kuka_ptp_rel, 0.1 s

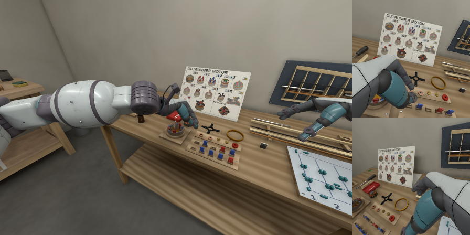R joints -25 123 57 104 130 -30 25, 773 -146 177, -18 65 -74, 97 26 -1, 119, tips 21 -14 152, 30 130 154, 6 130 155. L joints 109 73 -71 133 53 -55 104, 686 186 125, 22 -63 -74, -94 -35 2, 0, tips 21 -43 153, 24 -73 155, 9 -54 93. Torso joints 293. Base. Head 29 32. Camera 253 43 438, 74 40 -54, 48 -88 0

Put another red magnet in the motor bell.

L: PTP_REL {A1 0.00, A2 -2.48, A3 -0.08, A4 -0.58, A5 -0.19, A6 -0.06, A7 -1.10}
L: GRIP(0.3)
